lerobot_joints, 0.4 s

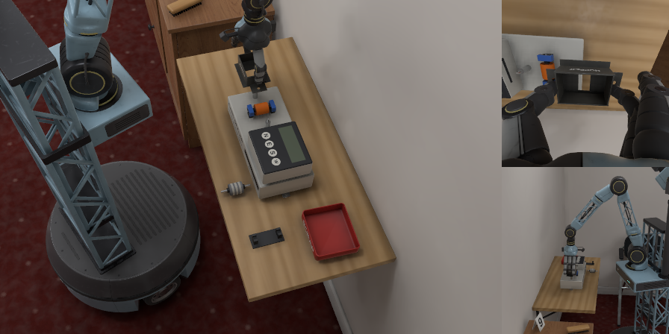R joints 25 13 5 128 -1 39 -88, 511 -162 997, 1 0 -100, 35 94 1, 91, tips 0 -61 176, 30 99 175, 0 53 178, -30 99 175. Torso joints 484. Camera -233 -1074 2230, 35 42 -84, 80 -60 3
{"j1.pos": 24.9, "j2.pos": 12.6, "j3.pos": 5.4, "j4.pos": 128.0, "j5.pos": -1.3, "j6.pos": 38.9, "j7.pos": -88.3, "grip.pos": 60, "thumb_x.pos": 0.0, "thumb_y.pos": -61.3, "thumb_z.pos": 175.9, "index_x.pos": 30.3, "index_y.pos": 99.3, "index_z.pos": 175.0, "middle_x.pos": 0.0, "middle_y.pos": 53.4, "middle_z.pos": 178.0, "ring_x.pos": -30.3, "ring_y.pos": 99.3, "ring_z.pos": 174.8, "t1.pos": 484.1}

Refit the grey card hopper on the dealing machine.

{"j1.pos": 32.0, "j2.pos": 14.2, "j3.pos": 2.5, "j4.pos": 127.4, "j5.pos": -1.0, "j6.pos": 38.0, "j7.pos": -97.9, "grip.pos": 50, "thumb_x.pos": 0.0, "thumb_y.pos": -38.9, "thumb_z.pos": 174.1, "index_x.pos": 30.3, "index_y.pos": 98.8, "index_z.pos": 175.3, "middle_x.pos": 0.0, "middle_y.pos": 20.5, "middle_z.pos": 172.2, "ring_x.pos": -30.3, "ring_y.pos": 98.8, "ring_z.pos": 175.0, "t1.pos": 484.1}
